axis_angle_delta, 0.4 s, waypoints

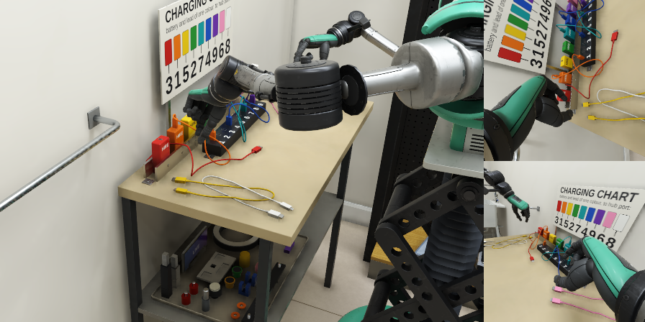R 456 -304 162, 7 62 -78, 79 45 42, 27, tips 15 18 125, 15 76 126, 7 44 74, -10 40 66, -22 39 59. L 555 149 142, 29 21 -93, -61 79 -1, 11, tips 15 -28 124, 15 -66 126, 7 -43 74, -10 -40 66, -21 -39 59. Base. Camera 17 1188 744, 33 -80 -50, -91 -40 4

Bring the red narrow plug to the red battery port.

right position: 0.0 0.0 0.0; gripper: 2.7; thumb: 0.0 0.0 0.0; index: 0.0 0.1 0.0; middle: 0.0 -0.1 -0.1; ring: 0.0 0.0 0.0; little: 0.1 0.0 0.0
left position: 2.8 -2.6 -1.3; rotation: 0.07 -0.22 -0.97 26.8; gripper: 1.1; thumb: 0.0 0.0 0.0; index: 0.0 0.0 0.0; middle: 0.0 0.0 0.0; ring: 0.0 0.0 0.0; little: 0.0 0.0 0.0
base: 0.0 0.0 0.0
